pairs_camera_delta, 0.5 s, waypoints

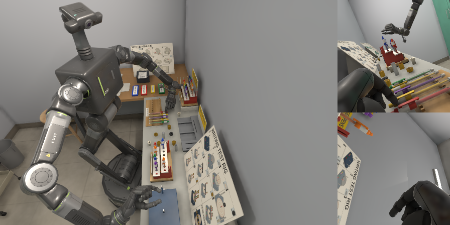R -42 323 680, 98 -12 -17, -5 -92 39, 9, tips 15 30 124, 16 64 125, 6 44 74, -10 41 66, -21 39 60. L -22 -14 1356, -27 95 16, -5 -18 98, 9, tips 15 -30 124, 15 -64 125, 7 -43 74, -10 -40 66, -21 -39 59. Base. Camera 928, -4 -74 -67

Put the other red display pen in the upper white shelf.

R: position x=+0 y=+0 z=+0 grip=+1 thumb thumb_x=+0 thumb_y=+0 thumb_z=+0 index index_x=-1 index_y=+0 index_z=+0 middle middle_x=+0 middle_y=+0 middle_z=+0 ring ring_x=+0 ring_y=+0 ring_z=+0 little little_x=+0 little_y=+0 little_z=+0 | L: position x=+0 y=+7 z=+2 rotation rx=+0.1 ry=+0.1 rz=-0.1 grip=+1 thumb thumb_x=+0 thumb_y=+0 thumb_z=+0 index index_x=-1 index_y=+0 index_z=+0 middle middle_x=+0 middle_y=+0 middle_z=+0 ring ring_x=+0 ring_y=+0 ring_z=+0 little little_x=-1 little_y=+0 little_z=+0 | base forward=+0 left=+0 turn_left=+0.0
